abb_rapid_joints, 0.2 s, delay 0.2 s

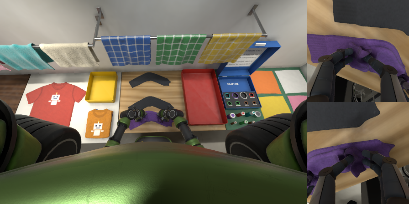R joints -19 -18 87 42 -46 110, 328 -79 28, 1 2 -100, -42 -91 -2, 20, tips 0 -19 145, 12 18 146, -12 18 146. L joints -14 -19 88 42 -45 111, 330 102 29, 1 -2 -100, 51 -86 2, 22, tips 0 20 146, 12 -19 146, -12 -19 146. Torso joints 816. Base. Head 0 69. Camera 87 0 1016, 36 0 -93, 0 -100 0
T_ROB_R: MoveAbsJ [-18.7,-17.8,86.5,41.9,-45.7,109.8], vmax, fine, tool0;
T_ROB_R: g_MoveTo 20.1;
T_ROB_R: Set_thumb [0.0,-19.1,145.0];
T_ROB_R: Set_index [11.5,18.0,146.4];
T_ROB_R: Set_middle [-11.5,18.1,146.2];
T_ROB_L: MoveAbsJ [-14.2,-19.1,87.6,41.7,-44.9,110.5], vmax, fine, tool0;
T_ROB_L: g_MoveTo 22.4;
T_ROB_L: Set_thumb [0.0,20.2,145.5];
T_ROB_L: Set_index [11.5,-19.4,146.3];
T_ROB_L: Set_middle [-11.5,-19.3,146.3];
Set_torso [815.8];
Set_base [0.0,0.0,0.0];
Set_head [0.0,68.7];

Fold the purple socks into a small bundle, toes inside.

T_ROB_R: MoveAbsJ [-16.6,-18.6,87.0,43.8,-46.7,106.9], vmax, fine, tool0;
T_ROB_R: g_MoveTo 32.6;
T_ROB_R: Set_thumb [0.0,-26.6,145.1];
T_ROB_R: Set_index [11.5,24.6,146.4];
T_ROB_R: Set_middle [-11.5,24.7,146.3];
T_ROB_L: MoveAbsJ [-11.9,-20.1,88.0,43.9,-46.0,106.4], vmax, fine, tool0;
T_ROB_L: g_MoveTo 35.0;
T_ROB_L: Set_thumb [0.0,26.7,145.6];
T_ROB_L: Set_index [11.5,-25.5,146.3];
T_ROB_L: Set_middle [-11.5,-25.4,146.3];
Set_base [-0.3,0.0,0.0];
Set_head [0.1,68.6];
